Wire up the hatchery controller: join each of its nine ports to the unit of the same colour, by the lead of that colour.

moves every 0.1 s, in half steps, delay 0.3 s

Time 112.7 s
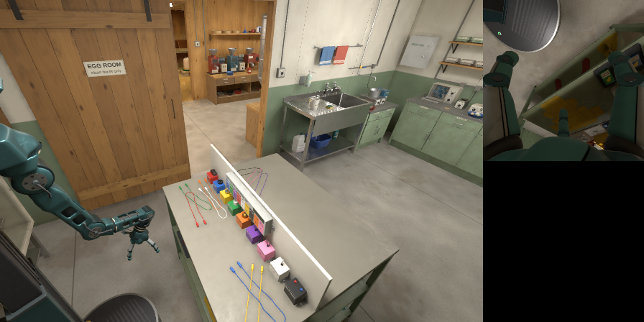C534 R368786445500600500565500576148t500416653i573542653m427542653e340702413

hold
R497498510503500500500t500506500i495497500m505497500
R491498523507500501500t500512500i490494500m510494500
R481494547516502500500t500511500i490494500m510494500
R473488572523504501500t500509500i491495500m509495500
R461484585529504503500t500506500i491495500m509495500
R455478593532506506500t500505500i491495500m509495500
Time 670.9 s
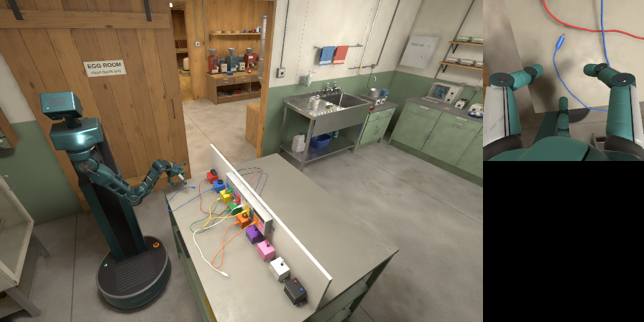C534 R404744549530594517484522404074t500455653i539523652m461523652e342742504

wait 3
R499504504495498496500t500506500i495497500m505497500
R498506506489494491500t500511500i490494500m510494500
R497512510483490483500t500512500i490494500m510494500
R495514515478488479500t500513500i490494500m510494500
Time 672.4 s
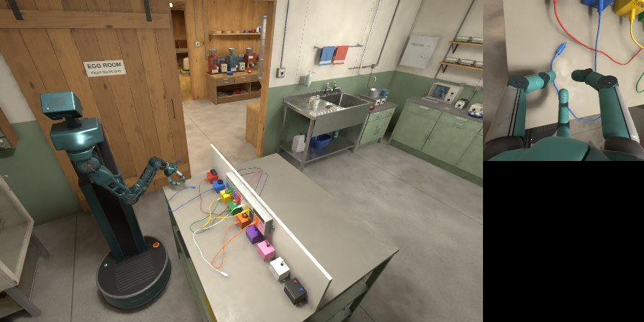C534 R403750555559580495506490401028t500479652i520511652m480512652e331746509

R495518515477484475500i502501501
R495516515477486478500
R497514513482490482500
R498510509488492487500
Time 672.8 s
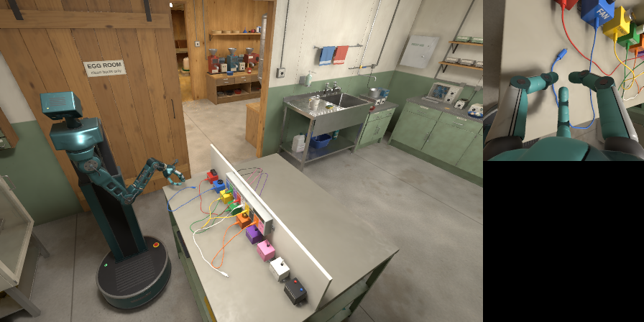C534 R402754558574567489513470406025t500479652i518510652m482510652e325748508

R499506504492496494500
hold
hold
hold
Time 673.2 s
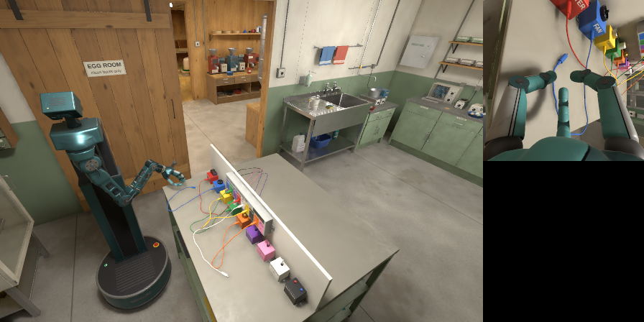C534 R402756560581558487515459410027t500478652i519511652m481511653e322748507

hold
R513504498
R528508498
R545512499
R558514500
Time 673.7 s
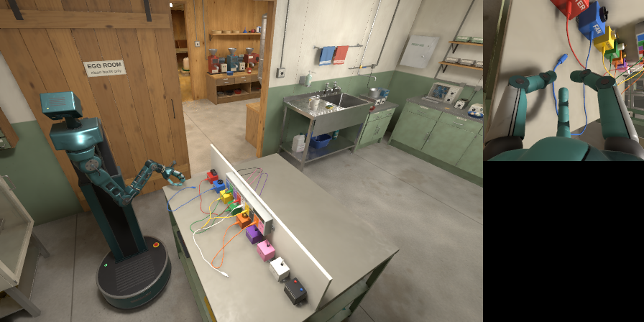C534 R403756560581557487515459410027t500478652i519511652m481511653e322748507

R562518498503500500500
R558520497
R542520497
R527520499500500500500
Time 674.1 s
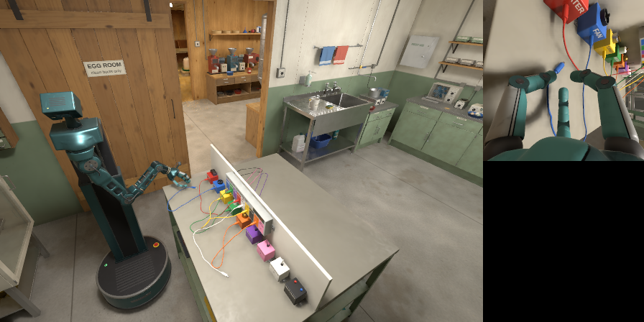C534 R412759560581558487515459410027t500478652i519511652m481511653e326747509

R514516499
R507512498
R501512498
R500514500t500502500i498499500m503498500
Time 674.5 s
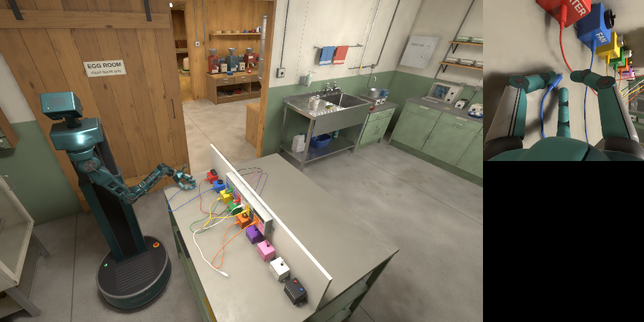C534 R421764560581558487515459410027t500478652i519511652m481511653e330746510

R500512500t500508500i493496500m508496500
R500510500t500502500i498499499m502499499
R498510499t500503499i495497498m505497498
Rt500502499i495497498m505497498
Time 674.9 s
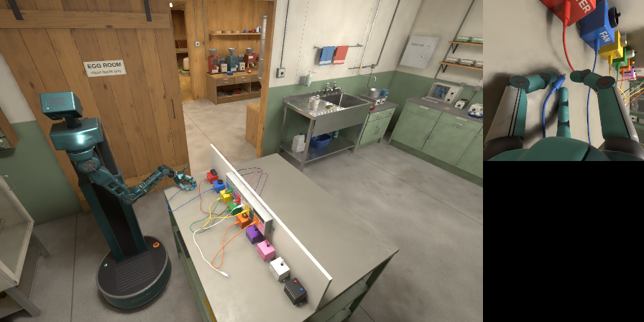C534 R421766559581557487515460410021t500481652i517510652m484509653e330746509

R498508499
Rm503498499
R498504499
hold
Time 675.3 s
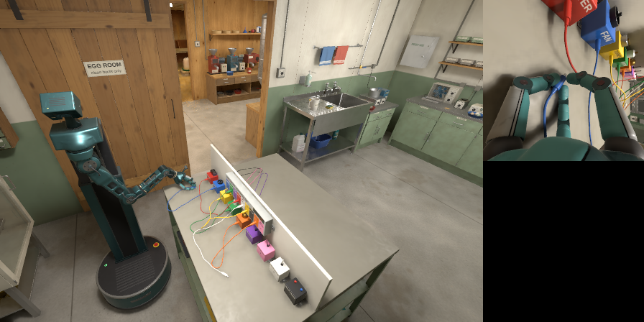C534 R421766560581557488515460410012t500485651i512507651m488507652e330746509

hold
R498502499
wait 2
R500500500t500502500
R500498500m504498498
R500494500m503498498
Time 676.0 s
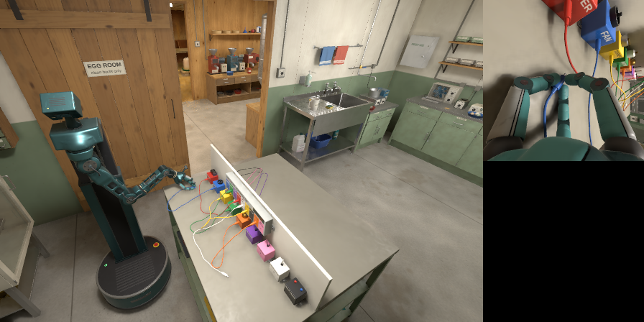C534 R421766560581557488515460410011t500485651i510506650m488507652e330746509

R500490500m503498499
R500486500m502498499
R500484500t500503499
R500478500m503498499
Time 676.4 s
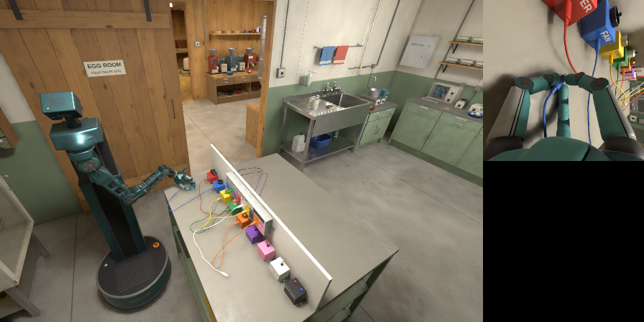C534 R421765560581558487515460410011t500484652i510506650m488507652e330746510

R501472498
R501462498
R503450497500498500500
R512448492500494500500
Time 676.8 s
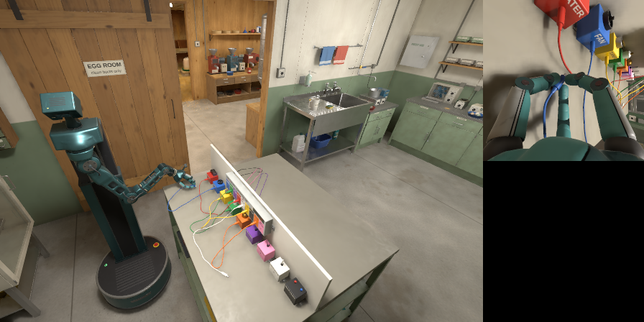C534 R421761559581558487515459410011t500485652i510506650m488507652e331745510

R526456485500486500500
R544470477500476500500
R556484469500470500500
R564490462500466500500
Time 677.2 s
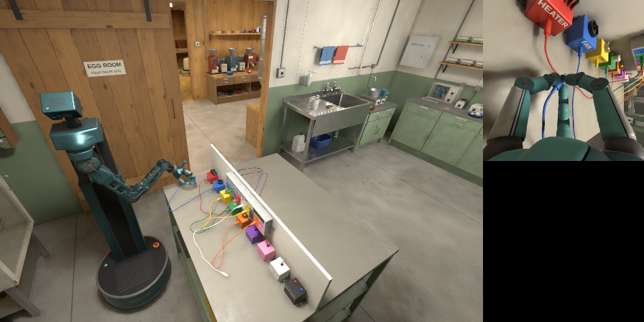C534 R424751558581558492520460411011t500485652i510506650m488507652e336743512

R566492462500462500500
R568494461500462500500
R568494461500462500500
R566494462500462500500
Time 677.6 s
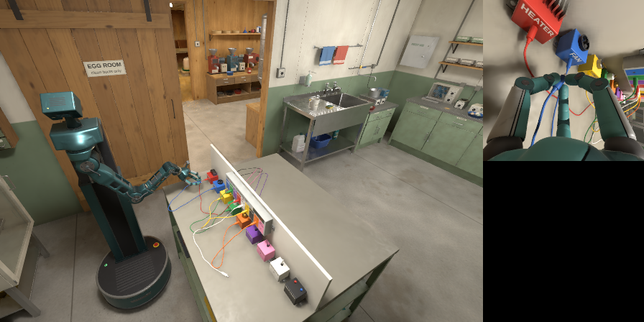C534 R435748552581558509538459417011t500485652i510506650m488507652e342742508

R564494465500466500500
R550494472500472500500
R534496482500480500500
R516498490500490500500
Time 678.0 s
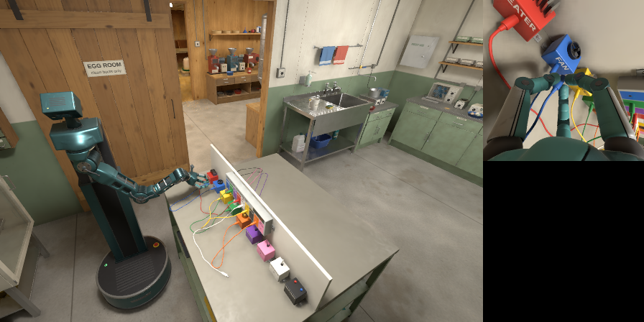C534 R451747544575558533561460432011t500485652i510506650m488507652e359733500

hold
hold
hold
Rt500503499m503497498
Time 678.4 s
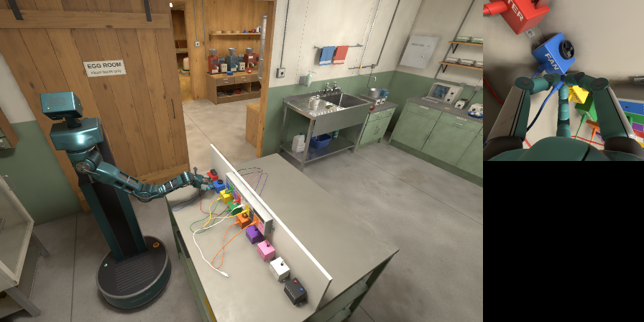C534 R455746542571558540567460438011t500485652i510506650m488507652e365728498

hold
hold
R507500504
R515502507
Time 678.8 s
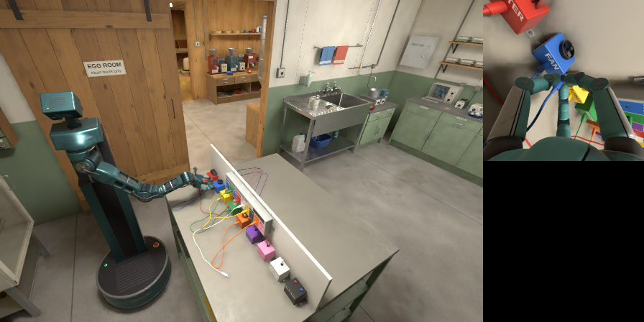C534 R455746542571558540567460438011t500485652i510506650m488507652e365728498

R525504514498500499500
R530506517
R528508516m503497498
R524508512m503497498
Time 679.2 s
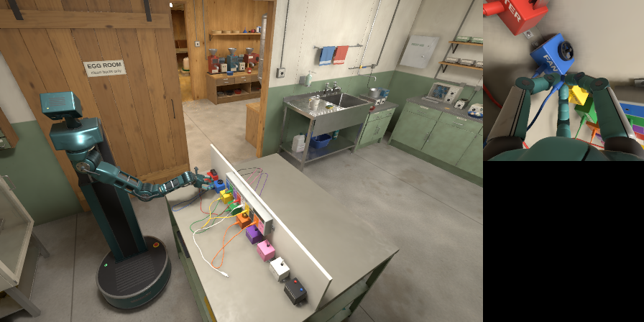C534 R458747544572558540567459438011t500485652i510506650m488507652e367726499

R515508507m503497498
R507506504m503497498
R503508503m503497498
R502508501m503497498
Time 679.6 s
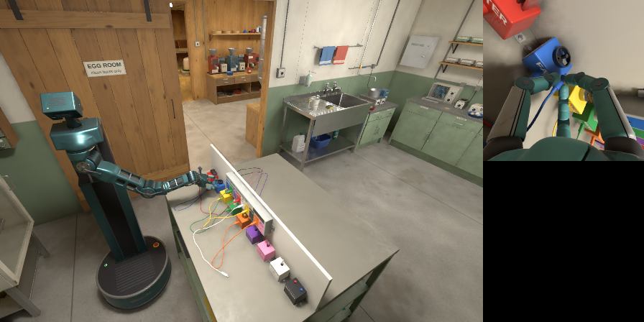C534 R463749546572558539567459438010t500485652i510506650m488507652e370722501

R500508500m503497499
R498508499m502497499
R498506499m503497498
Rm503497498
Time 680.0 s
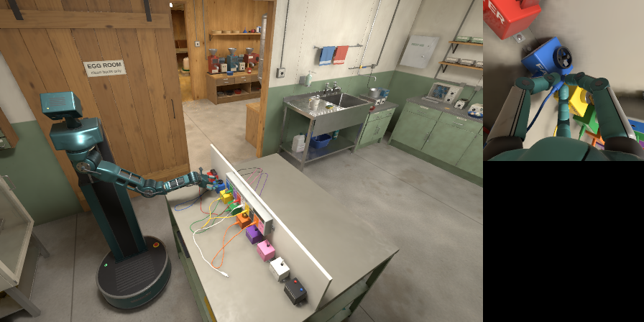C534 R464750547572558539567459438011t500485652i510506650m488507652e370722501

Rm503497498
Rt500502499m502497499
R497508497t500501500m501499500
R494510495t500499500m499500500
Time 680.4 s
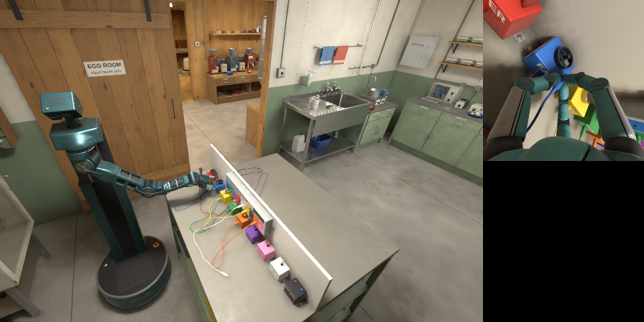C534 R464751547572557540567459438010t500486652i510506650m487507652e370722501

R491514495t500498500i501501500m499501500
R491516495t500497500
R495510496t500499500
R498506499
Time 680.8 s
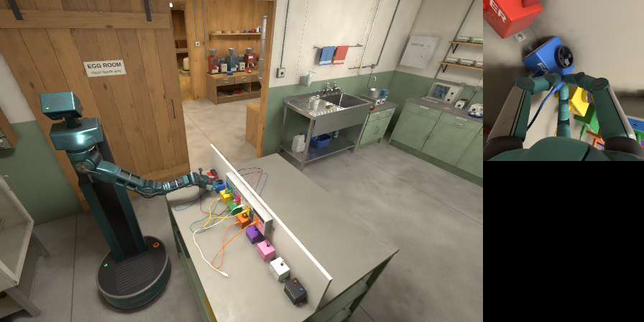C534 R463752546572557540567459438012t500485652i510506650m487508652e369723500

R498504499
hold
hold
Ri497498499
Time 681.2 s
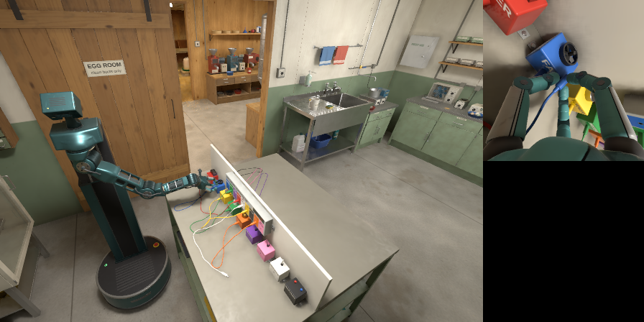C534 R462753546572557540567459438015t500484652i513508651m486508652e369724500

Ri497498498
Ri496498498
Rt500502500i501501501m502499500
Rt500504500i502501501m504498500
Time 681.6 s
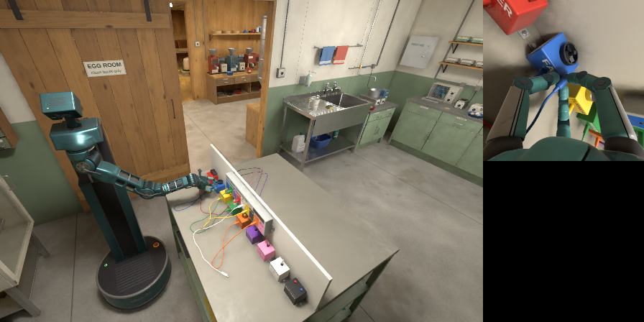C534 R462753546572557540567459438016t500483652i513508651m486508652e369724500

R500500500t500504500i502501501
Rt500499500m504497500
Rt500504498i493496497m507496496
R500496500t500510495i487492493m513493492
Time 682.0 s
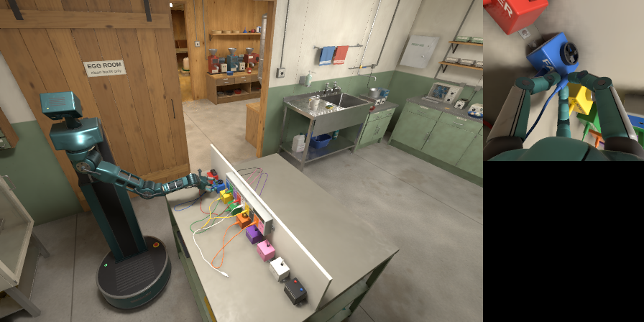C534 R462753546572558539567459438014t500486653i515509652m488507653e368724500

R497494500t500512494i486492492m513493491
R494492498
R491490495i490494494
R482488490
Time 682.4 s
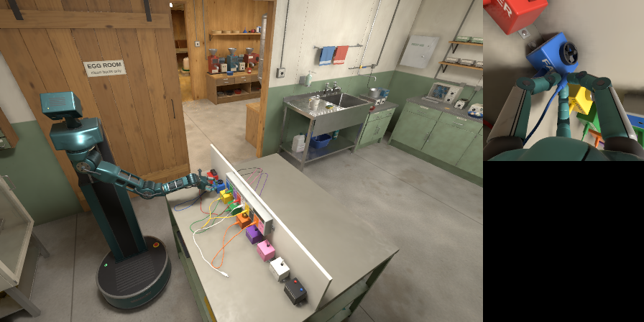C534 R462752546572558539567459438010t500487652i512507651m490506652e369724500

R473488485
R463492479
R461496478
R473500485
